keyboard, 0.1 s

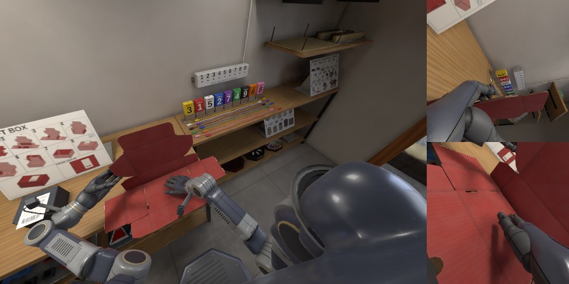R -145 668 289, -4 100 3, -85 -5 53, 30, tips 55 104 74, 27 143 97, 5 154 102, -17 145 98, -39 119 90. L -368 473 285, 87 -30 40, 30 -33 -90, 96, tips 15 12 123, 21 -106 124, 4 -106 125, -13 -107 121, -29 -106 101. Base. Head -28 46. Camera 1474, 0 72 69, 100 0 0

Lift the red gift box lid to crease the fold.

R> x15 L> a8 f1 w16 k4 q1 l3
